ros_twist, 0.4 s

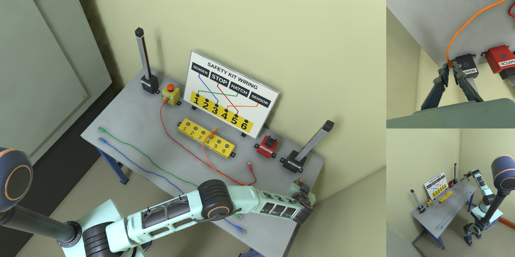R 784 -209 907, 60 25 -76, -38 92 -1, 13. Base. Camera 197 -212 2088, 28 37 -89, 81 -58 1

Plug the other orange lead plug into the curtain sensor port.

twist: {linear: {x: 0.000, y: 0.000, z: 0.000}, angular: {x: 0.00, y: 0.00, z: 0.00}}
gripper: {position: 0.000}
cmd_vel: {linear: {x: 0.000, y: 0.000}, angular: {z: 0.000}}
